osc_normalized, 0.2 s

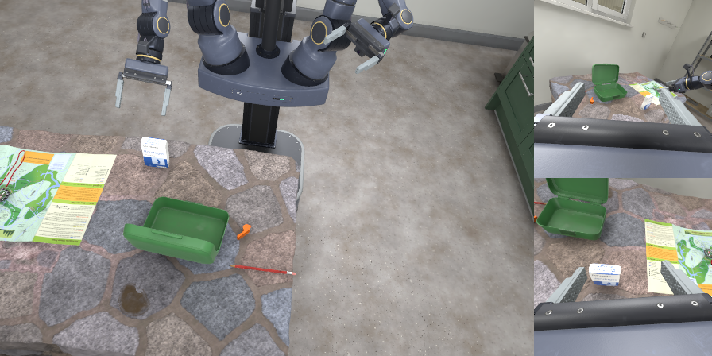R 468 -315 191, 77 -3 -64, 10 -98 16, 110. L 340 206 360, 73 -68 -7, -67 -72 17, 110. Camera 1293 26 1010, -62 2 -79, -9 99 10

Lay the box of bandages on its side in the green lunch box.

[-0.044, 0.072, -0.234, 0.091, 0.032, -0.053, -1.00, 0.000, 0.000, 0.000, 0.000, 0.000, 0.000, -1.00]
